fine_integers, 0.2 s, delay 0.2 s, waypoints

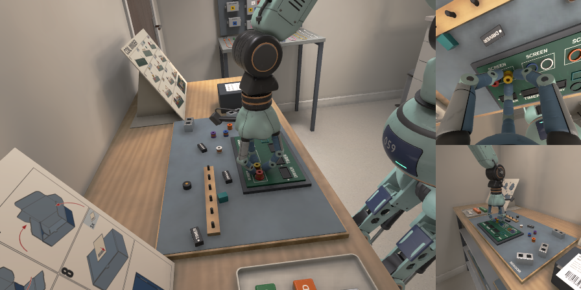R 474 91 45, 0 0 -100, -76 -65 0, 20, tips 0 -19 146, 16 9 145, -15 9 145. Base. Camera 567 591 417, -1 -85 -52, -99 7 -9
47442,9133,4473,28526,-13142,81,2024,0,-1896,14596,1595,898,14542,-1474,866,14545,0,0,0

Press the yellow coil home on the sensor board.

47237,8925,6015,28561,-13042,79,2564,0,-1994,14649,1785,1031,14610,-1700,975,14604,-12,-1,1
